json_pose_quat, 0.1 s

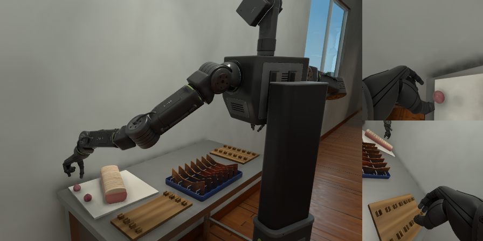R 437 -369 191, 18 19 -97, 68 68 26, 15, tips 13 26 105, 18 54 105, 4 53 105, -11 54 102, -24 55 91. L 449 663 90, -1 -1 -100, -65 -76 1, 30, tips 12 -10 105, 12 -69 105, 5 -37 62, -9 -33 56, -18 -33 50. Base. Camera -632 696 572, 87 -44 -23, -45 -89 2
{"right": {"position": [0.437, -0.369, 0.191], "rotation": [0.048, 0.378, 0.916, 0.121], "gripper": 0.015, "thumb": [0.013, 0.026, 0.105], "index": [0.018, 0.054, 0.105], "middle": [0.004, 0.053, 0.105], "ring": [-0.011, 0.054, 0.102], "little": [-0.024, 0.055, 0.091]}, "left": {"position": [0.449, 0.663, 0.090], "rotation": [0.004, 0.939, -0.345, -0.002], "gripper": 0.030, "thumb": [0.012, -0.010, 0.105], "index": [0.012, -0.069, 0.105], "middle": [0.005, -0.037, 0.062], "ring": [-0.009, -0.033, 0.056], "little": [-0.018, -0.033, 0.050]}, "base": [0.000, 0.000, 0.000]}

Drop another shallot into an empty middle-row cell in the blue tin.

{"right": {"thumb": [0.013, 0.025, 0.105]}, "left": {"position": [0.451, 0.661, 0.078], "rotation": [0.000, 0.939, -0.345, -0.002], "gripper": 0.029, "thumb": [0.012, -0.010, 0.104], "index": [0.013, -0.069, 0.105], "ring": [-0.009, -0.034, 0.055]}}
